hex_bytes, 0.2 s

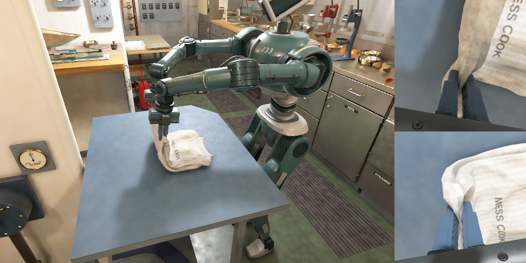R -190 524 997, -11 99 -4, 95 12 28, 7. L -139 522 809, -13 99 -3, 95 13 29, 7. Base. Camera 1490, 0 52 85, 100 0 0

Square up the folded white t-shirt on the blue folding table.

7FE8BC7007DC810805F4C8038BB7027DE7FD807F53800800800
